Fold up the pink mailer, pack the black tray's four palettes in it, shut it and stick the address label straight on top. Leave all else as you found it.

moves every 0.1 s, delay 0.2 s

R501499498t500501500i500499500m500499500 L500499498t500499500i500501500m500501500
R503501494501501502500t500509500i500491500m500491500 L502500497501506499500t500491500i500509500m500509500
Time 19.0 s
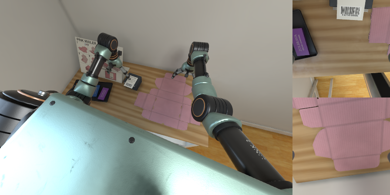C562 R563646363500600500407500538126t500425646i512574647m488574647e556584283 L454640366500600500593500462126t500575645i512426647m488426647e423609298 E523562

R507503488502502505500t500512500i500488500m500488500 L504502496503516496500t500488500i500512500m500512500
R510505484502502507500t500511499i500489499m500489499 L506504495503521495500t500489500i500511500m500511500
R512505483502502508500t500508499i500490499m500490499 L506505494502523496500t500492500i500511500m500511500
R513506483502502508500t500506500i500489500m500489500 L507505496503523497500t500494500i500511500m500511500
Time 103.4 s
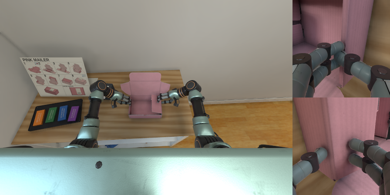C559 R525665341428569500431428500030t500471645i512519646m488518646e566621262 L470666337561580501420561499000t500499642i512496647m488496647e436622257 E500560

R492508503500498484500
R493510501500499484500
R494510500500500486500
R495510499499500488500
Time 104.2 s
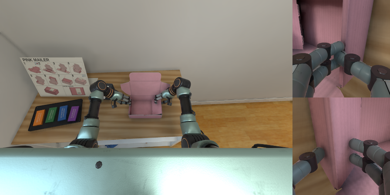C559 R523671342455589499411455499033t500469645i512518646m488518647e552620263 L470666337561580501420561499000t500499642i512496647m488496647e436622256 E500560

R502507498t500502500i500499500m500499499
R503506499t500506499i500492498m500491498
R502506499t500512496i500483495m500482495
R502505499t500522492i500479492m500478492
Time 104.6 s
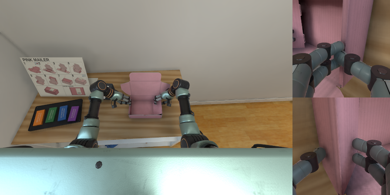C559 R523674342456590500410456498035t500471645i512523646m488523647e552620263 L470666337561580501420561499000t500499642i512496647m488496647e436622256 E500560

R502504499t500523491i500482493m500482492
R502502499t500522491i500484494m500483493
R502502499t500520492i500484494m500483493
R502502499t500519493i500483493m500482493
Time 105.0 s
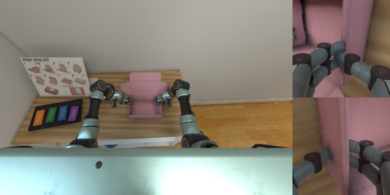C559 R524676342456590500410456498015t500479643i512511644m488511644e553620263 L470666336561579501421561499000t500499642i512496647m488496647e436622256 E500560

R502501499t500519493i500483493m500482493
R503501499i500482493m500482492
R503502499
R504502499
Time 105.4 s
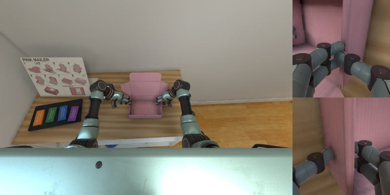C559 R525676342456590500410456498011t500482642i512510644m488510645e554620263 L470666336561579501421561499000t500499642i512496647m488496647e436622256 E500560

R504502499
R505502499i500482491m500482491
R505502499500500502500
R505503499500500503500
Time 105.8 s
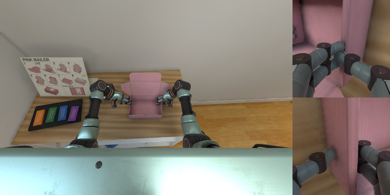C559 R526677342456590500410456498008t500484642i512509645m488509645e555620263 L470666336561579501421561499000t500499642i512496647m488496647e437622256 E500560

R504503499500500503500
R504503499499500503500t500513495m500481491
R504503499499500504500
R504503499500500504500
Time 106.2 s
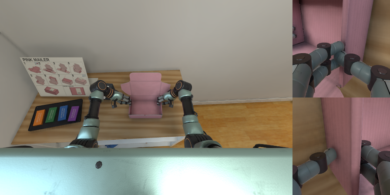C559 R526677342453588500412453498006t500486642i512509645m488509645e557620263 L470666337561579501421561499000t500499642i512496647m488496647e437622256 E500560

R504503499500500504500
R504504499500500504500
R504504499500500504500t500512495i500481490m500480490
R504504499500500504500
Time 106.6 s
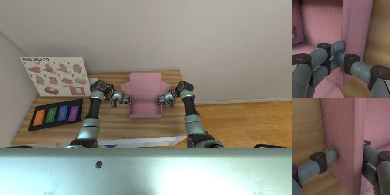C559 R526677342447585499415447498006t500486642i512509645m488509645e559620264 L470666337561579501421561499000t500499642i512496647m488496647e437622257 E500560

R504504499499500504500
R503504499499500503500
R503504499500500502500
Rt500510496i500480489m500480489
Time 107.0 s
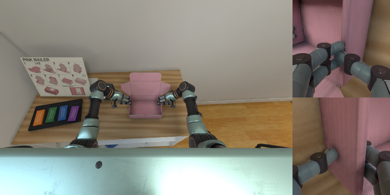C559 R527677342442581499419442498006t500487641i512510645m488509645e562620264 L470666337561579501421561499000t500499642i512496647m488496647e437622257 E500560

hold
hold
R502503499499500492500t500509498
R501503499499500484500t500508498i500481490m500481490
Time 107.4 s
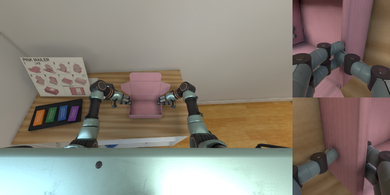C559 R527677342441581499419441498006t500487641i512510645m488509645e562620264 L470666337561579501421561499000t500499642i512496647m488496647e437622257 E500560

R500503499500500482500
R500503499500500482500t500507498i500483491m500483491 L500503498
R501503499500501489500m500484492 L500498498
Ri500485493m500485493 L501489498
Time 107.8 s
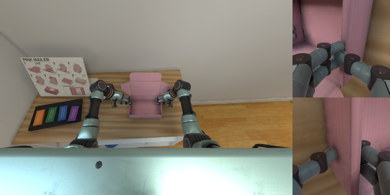C559 R526677342459591499409459498005t500486642i512508644m488508644e555620264 L470666337561579501421561499000t500499642i512496647m488496647e437622257 E500560

R504504499500500499500 L502476497t500507502i500500499m500500499
L502464496t500515503i500490500m500489500
R502504499 L501459495t500520503i500486499m500483500
Rt500510496i500488494m500488494 L502462495498499500500t500518503i500485500m500485500
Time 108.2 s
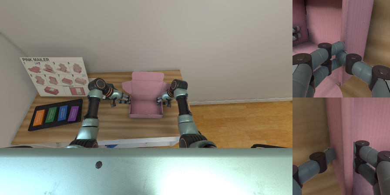C559 R527677342465594500406465498004t500485643i512506643m488506644e551620263 L470659335560580501420560499000t500502642i512496647m488496647e437622256 E500560

L510475492489495498500i500489500m500490500
L519491488478490495500t500504500
L525499486473487493500
L525501486473486493500
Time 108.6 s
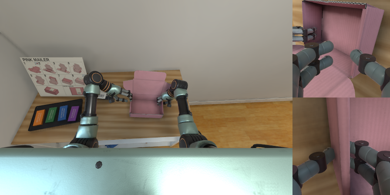C559 R527677342466594500406466498004t500484643i512506643m488505643e551620263 L474646332563577493423561482025t500522646i512480646m488480647e438621259 E500560

L524500485474486493500
L523500485474485493500
L523501486473486494500
L523502487473487495500
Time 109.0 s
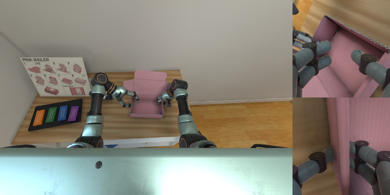C559 R527677342466594500406466498004t500484643i512505643m488505643e551620263 L484646326573566481436556448026t500522646i512479646m488479647e442621259 E500560

L522504488473488495500
L521506489472488495500
L519508491473487495500
L518510493474487494500
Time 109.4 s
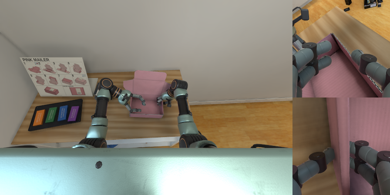C559 R527677342466594500406466498004t500484643i512505643m488505643e551620263 L495647320584547471455529415026t500522646i512479646m488479647e446622257 E500560

L517511493474487494500
R499504498 L517512493474487495500
R493504496499500504500 L518513494476487495500
R486505493499500508500i500489495m500489495 L519514494480489496500
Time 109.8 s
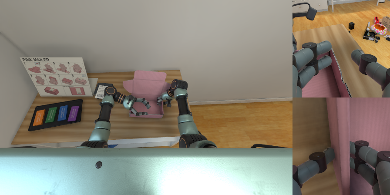C559 R526677342466594500406466498004t500484643i512505643m488505643e551620263 L503652317593527474474495403026t500522646i512479646m488479647e448622254 E500560

R482505490499500511500 L519516495486493497500
R480505489500500511500 L518516497493496498500
R479505489500501511500 L512511498497498500500
R480505490499501510500
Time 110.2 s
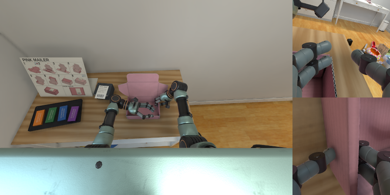C559 R521677340455589500411455499005t500485642i512507644m488507644e550620261 L510658315596517480484475404026t500522646i512479646m488479647e450623251 E500560

R487505493499500507500t500509497i500487493m500486493
R494504496
hold
hold
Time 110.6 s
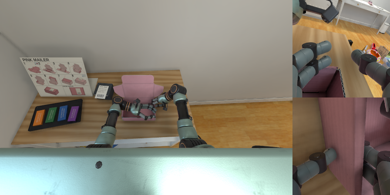C559 R515677338446584500416446499005t500486641i512508644m488508645e550621258 L512659315597517480485473405026t500522646i512479646m488479647e452622252 E500560

Rt500508498i500485492m500485492
hold
L498500500
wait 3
L504503500500499499500
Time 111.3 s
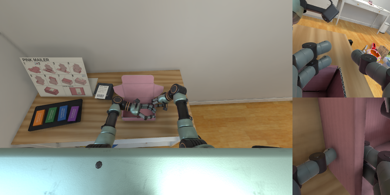C559 R515677338446584500416446499005t500485641i512507644m488508645e550621258 L512660315597517480485473405026t500522646i512479646m488479647e452622252 E500560

L508508501500498499500
R497505497 L506510501
R497506497 L501510500
R497507497t500507499 L499512498
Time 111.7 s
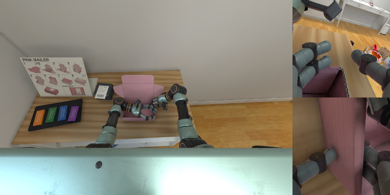C559 R515677338446584500416446499005t500485641i512507644m488507645e550621258 L514662316597516482487474404025t500522646i512479646m488481646e453622253 E500560

R497508497 L498515497m500495501
R497508497 L498516496m500493502
R497508497t500505500i500488494m500488494 L498516496m500491503
Rt500501501i500496498m500495498 Lm500489504
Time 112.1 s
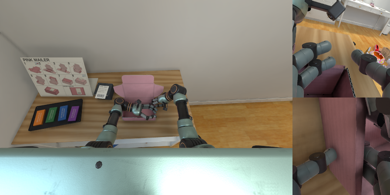C559 R515678338446584500416446499005t500486641i512508644m488508645e550621259 L514663317597515483487476404023t500522646i512479646m488486644e453622255 E500560

Rt500498501i500500499m500500499 Lm500487504
R496504498t500496501i500501499m500501499 L497513495m500485505
R497502498t500495501i500502499m500502499 Lm500483505
R498499499t500496501i500502500m500502500 L497516495m500482505
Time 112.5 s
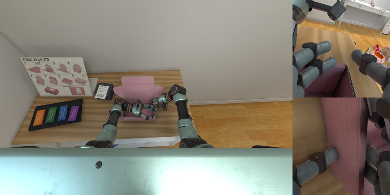C559 R515679338446584500416446499008t500485641i512510645m488510645e550621259 L514664318597515483487477404023t500522646i512479646m488487644e452622256 E500560

R498498500m500502500 L497518495m500480505
R499498501 L497520495m500478505
Ri500501500 L497523495m500477505
R500499502 L497524495m500475505
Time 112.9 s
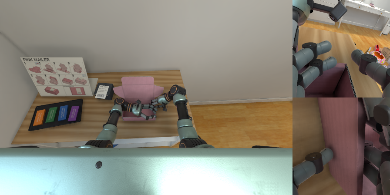C559 R514679337446584500416446499015t500480642i512511644m488512645e551621259 L514664318597514483486478404023t500522646i512479646m488487644e452622257 E500560

Lm500473505
R501501502 L501501502500500500500t500499500i500501500m500471505
Lm500470505
Rt500502499 Lm500472504
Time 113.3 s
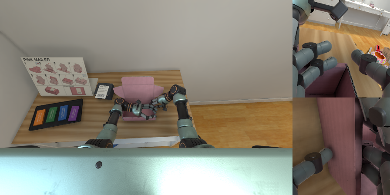C559 R514678338445584500416445499016t500480642i512512644m488512645e551621260 L514664318598514483486480403024t500522646i512479646m488484645e452621257 E500560

hold
L499504499m500480502
R499500499 L499503499m500482502
L499503500m500484502
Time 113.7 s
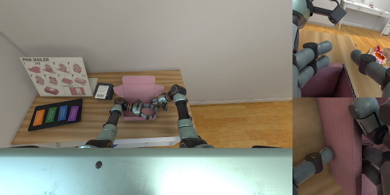C559 R515678337445584499416445499015t500480642i512512644m488512645e551621259 L515663318598513483485480403027t500521646i512480646m488475648e452621256 E500560

Rt500502500 L499502500m500485502
L499501499m500487501
Rt500502500 L499501498m500489501
L499501498m500492501
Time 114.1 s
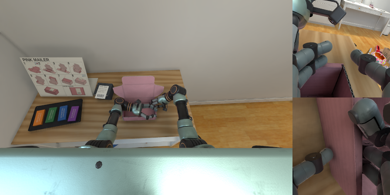C559 R514679337445584499416445499015t500481641i512512644m488512645e550621258 L514663318598513483486479403028t500521646i512480646m488472649e452621256 E500560

L499500498m500495500
L499499498m500497500
Lm500499500
L499497497498500502500t500501500i500499500m500501500
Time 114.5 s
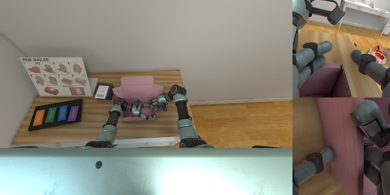C559 R514678337445584499416445499014t500481642i512512644m488512645e550621258 L514662317598513483486479403030t500521646i512480646m488470649e452622255 E500560

L498490494496500504500m500503499
L498489493496500504500m500506499
Rt500499500 L498494496m500508498
L499498499499500500500
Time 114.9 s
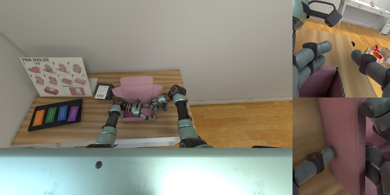C559 R514679337445584499416445499013t500482641i512512644m488512645e550621258 L513659315597517482487474404030t500522646i512479646m488472648e453622250 E500560

Lm500504499
Rt500501500
Rt500499502i500507501m500507501
Rt500498503i500508502m500508502
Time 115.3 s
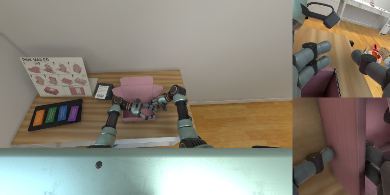C559 R514679337445584499416445499014t500481642i512512644m488512645e550621258 L513659315597517482487473405027t500522646i512479646m488478647e453622250 E500560

R501499498m500507501 L501500498
Rt500498502i500504501m500504501 L501500498
Rt500498501i500503501m500503500
hold
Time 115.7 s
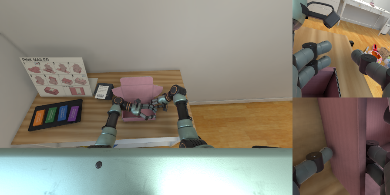C559 R514679337445584499416445499025t500478645i512520646m488521646e550621258 L513659315597517482487473405027t500522646i512479646m488478647e453622250 E500560

Rm500501500
R500498499 L496498498
R503487501500497500500 L478492495
R505475502500494500500 L457485492t500504500i500495500m500496500
R504470502500495502500 L448484491502502501500t500513500i500487500m500488500
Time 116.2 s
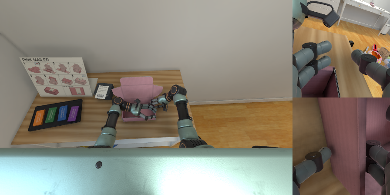C559 R515678336445584499416445499027t500478645i512522647m488522646e550621257 L511658314597517482487473405027t500522646i512479646m488478647e452623250 E500560

R503471501500497505500t500503500i500496500m500497500 L445486492504505503500t500515500i500485500m500485500
R502478500500499505500t500504500i500495500m500496500 L447490495508509505500
R501486499500500503500i500495500m500496500 L446494498512513508500
Rt500504500i500495500m500496500 L446497499515514509500
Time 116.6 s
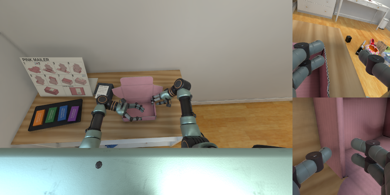C559 R517666338442581496419442494024t500479645i512520647m488520646e553621260 L489653311595522478484477404051t500535646i512467647m488467647e438624246 E500560

R500501499500500501500t500504500i500495500m500496500 L444498500518514511500
R500503499t500504501i500495500m500496501 L445499499519513511500
R500502499t500504501i500494500m500496501 L445499498521512511500
R500501499t500505500i500494500m500495500 L446499498521512512500
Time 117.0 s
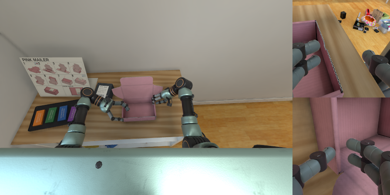C560 R517664337440580496420440494013t500484645i512513647m488515647e554621260 L461652310583545467464499407058t500538646i512464646m488463647e418619250 E500560

R500501499t500506500i500494500m500494500 L445500498521513513500
R501502499t500506500i500494500m500494500 L446501499519515513500
R501503499t500505500m500494500 L446503500518517513500
R501506499t500503499i500497499m500497499 L448506502516518513500
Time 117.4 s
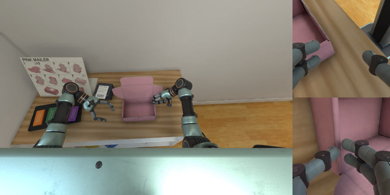C559 R516665338440580496420440494002t500490646i512507647m488510647e554621260 L439653310568567470448516416058t500538646i512463646m488463647e406615248 E500560

R501509499t500511495i500491496m500490496 L448509502514520514500
R501512499t500509496m500493497 L449511503512520514500
R501516499t500504498i500493498m500496498 L449513504510520514500
R501519499 L449514505511519514500
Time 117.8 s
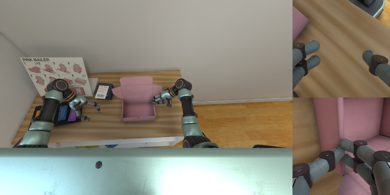C559 R516666338439579496421439493000t500496644i512506647m488506646e555621261 L415657311544585471423520439058t500538646i512463646m488463647e396609248 E500560

R500521499 L453513505512517512500
R500521499t500501500 L470509504508511507500
hold
R499521499 L500501503500500501500
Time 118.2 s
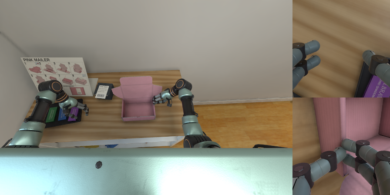C559 R517667340438578496422438493000t500498643i512509646m488508646e555621264 L394662313521595478407512464058t500538646i512463646m488463647e390605249 E500560

hold
R499519499 L497501503500501501500
R499513499 L478506504506507504500
R499503498498501497500i500490498 L457512505513513509500
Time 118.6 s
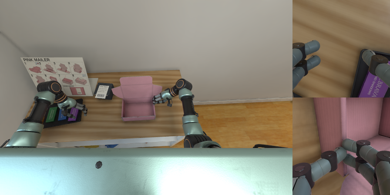C559 R517667340438578496422438493000t500498643i512509647m488509646e555621264 L392663313519596479406511466058t500538646i512463646m488463647e389604248 E500560

R503488498494505499500t500495501i500496499m500498499 L449514505516516511500
R510472497489509502500t500486502i500507500m500508500 L451512503515515510500
R518465496483513505500t500481501i500515500m500515501 L472505499510509506500
R524469494478516508500i500515500m500514501 L492499497
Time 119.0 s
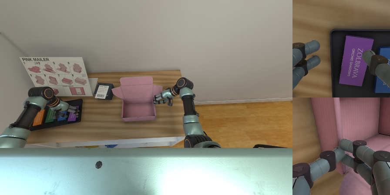C560 R519661337437577492422437505000t500493645i512507646m488508646e558620262 L372669313502600496401502488058t500538646i512463646m488463647e382596237 E500560

R527474495475518509500t500491500
R527477495473519509500
R526476495473520510500
R526476495473520510500
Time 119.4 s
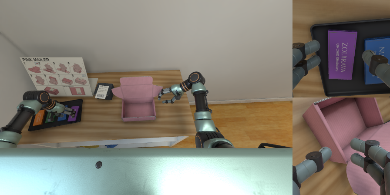C559 R529649336426565484436439547027t500477645i512521646m488521647e572619266 L369669313500600500400500491058t500538646i512463646m488463647e379594236 E500560

R526477494473520510500
R526476493473520510500
R526476493473520510500
R526476494473519510500
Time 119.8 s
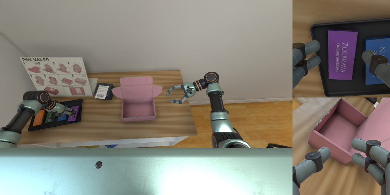C559 R540638334413547486464460584028t500477645i512522646m488522647e588616262 L369669313500600500400500491058t500538646i512463646m488463647e379594236 E500560

R526477494473519510500
R524478494475519510500
R514486496484512506500
hold
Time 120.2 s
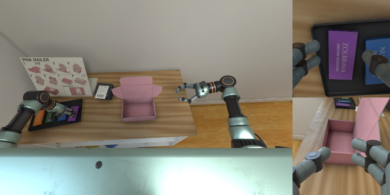C559 R551628332405531497495495600028t500477645i512522646m488522647e603611254 L369669313500600500400500491058t500538646i512463646m488463647e379594236 E500560

hold
hold
hold
R501499498
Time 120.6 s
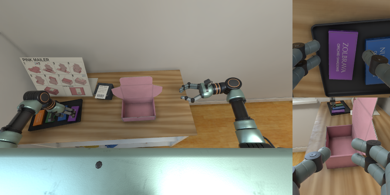C559 R552626332404529499499500600028t500477645i512522646m488522647e604610253 L369669313500600500400500491058t500538646i512463646m488463647e380594236 E500560

hold
hold
L501499499
hold
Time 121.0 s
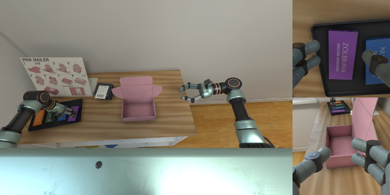C559 R552626332404529499499500600028t500477645i512522646m488522647e604610253 L369669313500600500400500491058t500538646i512463646m488463647e379594236 E500560

R500500499500500501500
hold
L499505503
L497517509
L496524512
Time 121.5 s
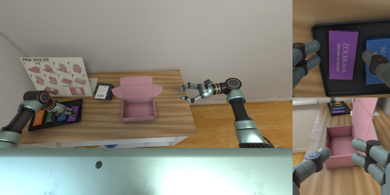C559 R552626332404529499499500600028t500477645i512522646m488522647e604611253 L369670314500600500400500491058t500538646i512463646m488463647e380595237 E500560

L498523511
L499519506
L500515501
L500510499t500495500i500505500m500505500
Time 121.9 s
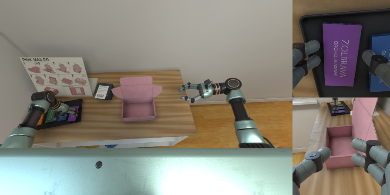C559 R552627332404529499499500600028t500477645i512522646m488522647e604610253 L368679318501600500400500491058t500538646i512463646m488463647e387602242 E500560

hold
L500501499t500495500i500505500m500505500
R500499500 Lt500499500i500500501m500505500
Lt500499500i500501500m500501500
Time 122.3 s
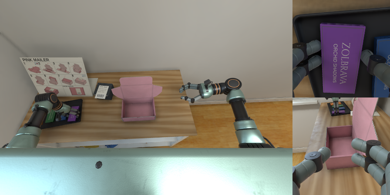C559 R552627332404529499499500600028t500477645i512522646m488522647e604611253 L367683319500600500400500491052t500535646i512466646m488466646e389604245 E500560

Lt500495499i500503500m500503500
L500496499t500491498i500506499m500505499
L501485499t500490498i500507499m500506499
L505472500m500507499
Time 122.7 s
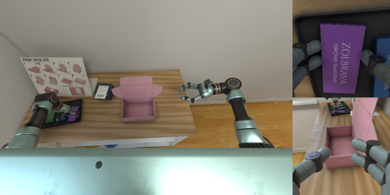C559 R552626332404529499499500600028t500477645i512522646m488522647e604610253 L368683319500600500400500491051t500534646i512466647m488466647e389604245 E500560

L512462500500498500500i500508499
L521457501500497500500
L530453503500496500500m500507499
L537458504500494500500
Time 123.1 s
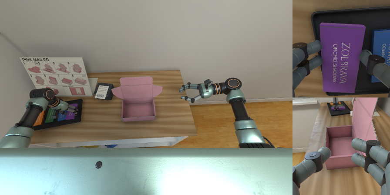C559 R552626332404529499499500600028t500477645i512522646m488522647e604610253 L373667319500600500401500489050t500533645i512467647m488467647e384599241 E500560

L543467505500493500500
L551478506500493499500
L557488507500492499500
L560495507500491500500
